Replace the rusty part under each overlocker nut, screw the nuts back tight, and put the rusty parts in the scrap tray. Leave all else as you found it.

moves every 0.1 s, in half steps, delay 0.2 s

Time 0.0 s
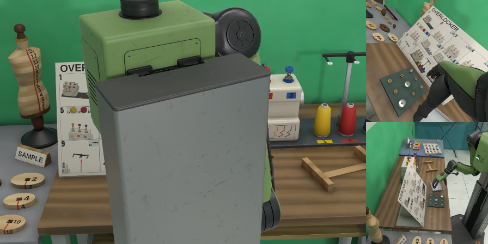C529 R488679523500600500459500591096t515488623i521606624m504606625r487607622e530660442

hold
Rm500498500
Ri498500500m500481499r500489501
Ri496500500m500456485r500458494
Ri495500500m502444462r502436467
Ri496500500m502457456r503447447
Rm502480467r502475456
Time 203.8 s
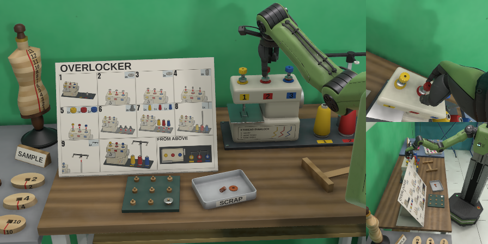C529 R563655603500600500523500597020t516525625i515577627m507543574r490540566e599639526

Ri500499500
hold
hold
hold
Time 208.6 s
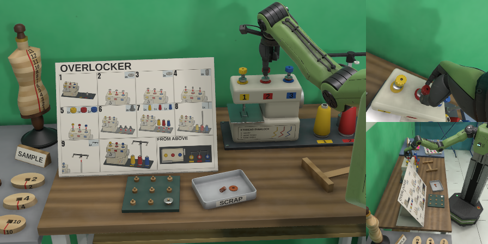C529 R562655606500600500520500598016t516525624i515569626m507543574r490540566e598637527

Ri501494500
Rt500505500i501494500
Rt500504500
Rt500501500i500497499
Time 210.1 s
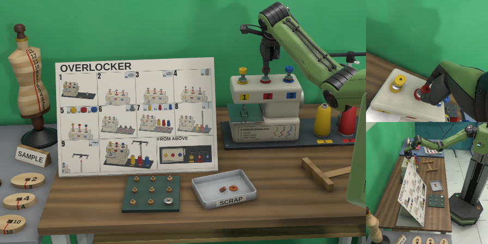C529 R562655606500600500520500598009t515529624i515564625m507543568r490540560e598637527

hold
Rm500501498r500501499
hold
hold
Rm500501499r500501499
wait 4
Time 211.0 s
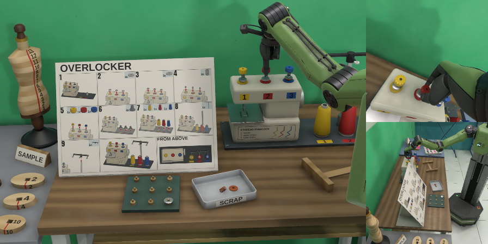C529 R562655606500600500520500598010t515529624i515563625m507545563r490543556e598637527

R498498500
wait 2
Rt501506498i501494498m500500501r500500501
Rt500496500i500504500m500500502r500499502
Rt499496500i502505500m500500503r500499503
Rt493497500i506503500m500500503
R498500498t488502500i512498500r500500502
Rt485506500i513494500m500500502
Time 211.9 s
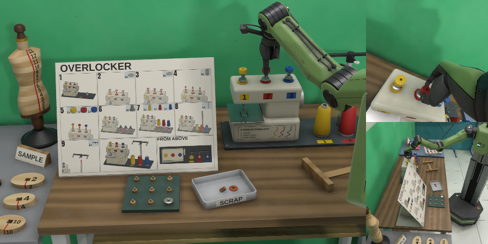C529 R562655606500600500520500598015t515526624i516567625m507545565r490542558e598636527

Rt490508500i510492500r500500502
Rt498509500i502491499m500500502
Rt507512499i496489497
Rt510513498i493487496
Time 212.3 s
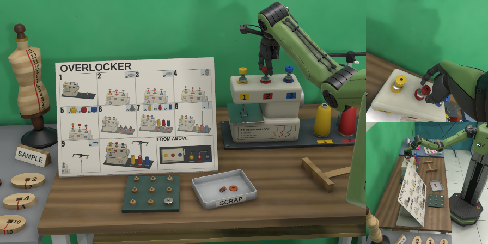C529 R562655606500600500520500598007t499531624i531561625m507545568r490542560e597637527

Rt511508500i494491498
Rt511507499i495492497r500500501
Rt511507499i494492497m500500501
Rt512508498i494492496
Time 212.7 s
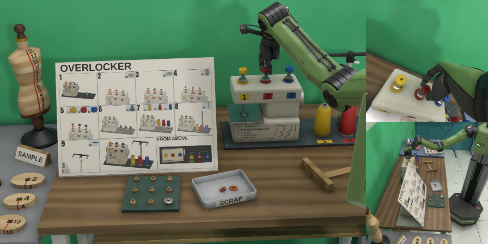C529 R562655606500600500520500598001t502535624i528557625m507545569r490542561e597637527

Rt513508497i493492496
Rt514509497i493491496
Rt514510497i494491496
Rt512512496i496490496
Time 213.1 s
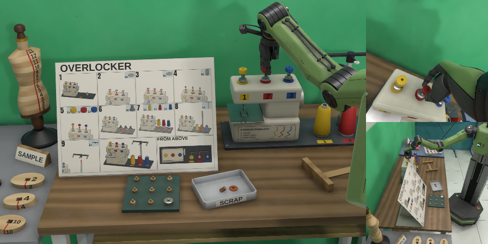C529 R561655606500600500519500598006t506532624i523560625m507545570r490542562e597637527

hold
Rt506498500i497503500
Rt500493500i497506500
Ri498507500
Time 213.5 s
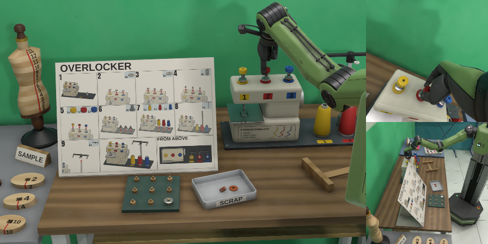C529 R560655606499600500519500598006t518532624i517561625m507545570r490542562e597637527

Rt494495500i503503500
Rt488500500i510499500
Rt484505500i514495500
R498500500t486508500i513493500
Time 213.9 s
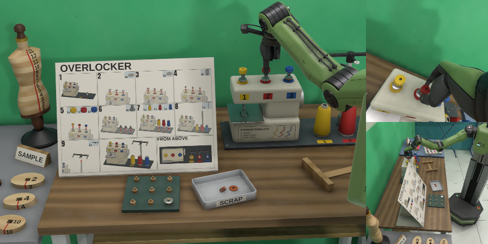C529 R562655606500600500520500598017t514525624i517568625m507545570r490542562e598637527

Rt494509500i506492500
Rt503511500i498489499
Rt509513499i493487497
R500500500t512508500
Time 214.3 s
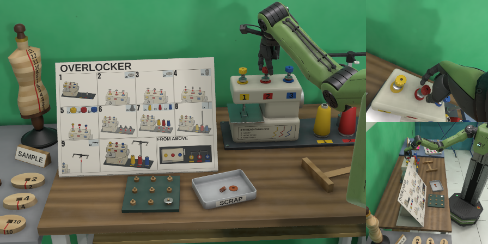C529 R562655606500600500520500598005t500533624i531560625m507545570r490542562e598637527

Rt511507499
Rt511507499i494492497
Rt512507498i494492496
Rt512508498i493491496
Rt514509497i494491495
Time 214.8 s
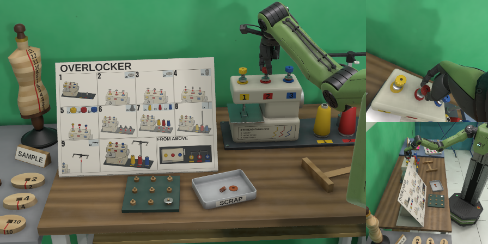C529 R562655606500600500520500598002t503534624i527558626m507545570r490542562e598637527

Ri494490496
Rt515510497i495490496
hold
Rt511511497
